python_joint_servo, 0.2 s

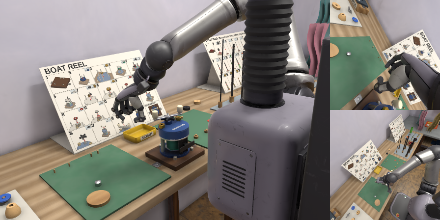R joints 160 25 43 127 -77 -37 67, 417 6 142, 0 1 -100, 94 33 0, 19, tips 14 17 91, 14 60 91, 6 37 62, -8 34 56. Torso joints 597. Base. Camera -158 409 429, 69 -64 -35, -69 -72 -5
arm.servo_j([2.786, 0.437, 0.755, 2.208, -1.335, -0.651, 1.175])
arm.gripper.move(0.019)
arm.move_thumb(0.014, 0.017, 0.091)
arm.move_index(0.014, 0.060, 0.091)
arm.move_middle(0.006, 0.037, 0.062)
arm.move_ring(-0.008, 0.034, 0.056)
torso.move(0.597)
base.move(0.000, 0.000, 0.000)

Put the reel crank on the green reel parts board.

arm.servo_j([2.822, 0.694, 0.752, 2.279, -1.403, -0.873, 1.173])
arm.gripper.move(0.018)
arm.move_thumb(0.013, 0.017, 0.091)
arm.move_index(0.014, 0.059, 0.091)
